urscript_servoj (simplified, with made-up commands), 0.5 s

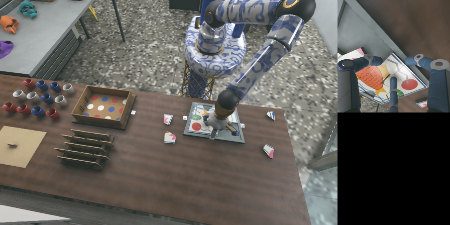R joints -46 61 -51 108 68 48 29, 497 59 30, 0 1 -100, 30 -95 -1, 56, tips 0 -35 136, 31 18 136, -32 18 137. Torso joints 588. Base. Camera 873 -97 753, -52 -8 -85, -15 99 0
servoj([-0.8085, 1.0721, -0.8922, 1.8909, 1.1882, 0.8357, 0.5094])
rq_move(154)
set_thumb([0.000, -0.035, 0.136])
set_index([0.031, 0.018, 0.136])
set_middle([-0.032, 0.018, 0.137])
set_torso([0.588])
set_base([0.000, 0.000, 0.0000])

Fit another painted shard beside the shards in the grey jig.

servoj([-0.6385, 1.0631, -0.9115, 1.8153, 1.1069, 0.8848, 0.2210])
set_thumb([0.000, -0.036, 0.137])
set_index([0.031, 0.018, 0.138])
set_middle([-0.031, 0.018, 0.137])
set_base([0.000, 0.000, -0.0002])
